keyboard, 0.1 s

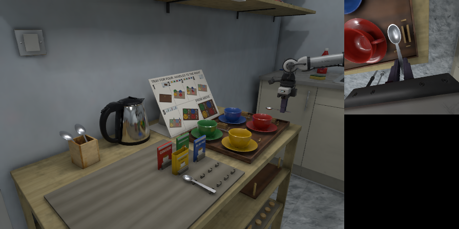R 559 362 1065, 0 100 -1, 66 1 75, 10. Base. Camera 461, 0 34 94, 100 1 0

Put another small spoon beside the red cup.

> d2 f8 w4 x10
